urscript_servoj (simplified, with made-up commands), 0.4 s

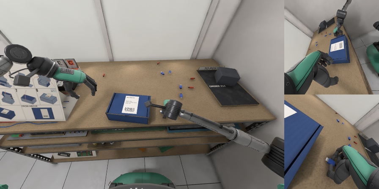R joints 39 43 -64 116 12 -85 80, 452 -132 815, 1 -1 -100, 96 -27 1, 5, tips 18 32 106, 18 61 107, 6 45 63, -10 42 56, -22 42 51. L joints 38 71 -27 112 101 -74 -39, 433 255 998, 0 0 -100, -37 93 0, 50, tips 15 -14 124, 21 -79 125, 4 -80 126, -13 -80 121, -27 -82 109. Torso joints 279. Base. Head 0 42. Camera 121 0 1334, 68 0 -73, 0 -100 0
right: servoj([0.6849, 0.7478, -1.1124, 2.0306, 0.2041, -1.4854, 1.3910])
right: rq_move(241)
right: set_thumb([0.018, 0.032, 0.106])
right: set_index([0.018, 0.061, 0.107])
right: set_middle([0.006, 0.045, 0.063])
right: set_ring([-0.010, 0.042, 0.056])
right: set_little([-0.022, 0.042, 0.051])
left: servoj([0.6675, 1.2376, -0.4632, 1.9480, 1.7646, -1.2920, -0.6828])
left: rq_move(122)
left: set_thumb([0.015, -0.014, 0.124])
left: set_index([0.021, -0.079, 0.125])
left: set_middle([0.004, -0.080, 0.126])
left: set_ring([-0.013, -0.080, 0.121])
left: set_little([-0.027, -0.082, 0.109])
set_torso([0.279])
set_base([0.000, 0.000, 0.0000])
set_head([0.0011, 0.7335])

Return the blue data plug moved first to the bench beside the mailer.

right: servoj([0.6854, 0.7466, -1.1129, 2.0274, 0.2072, -1.4848, 1.3877])
right: rq_move(225)
right: set_thumb([0.017, 0.027, 0.107])
right: set_index([0.017, 0.064, 0.107])
right: set_little([-0.021, 0.041, 0.052])
left: servoj([0.6686, 1.2368, -0.4634, 1.9476, 1.7642, -1.2929, -0.6824])
left: rq_move(121)
left: set_index([0.021, -0.079, 0.126])
set_base([0.000, 0.000, 0.0003])
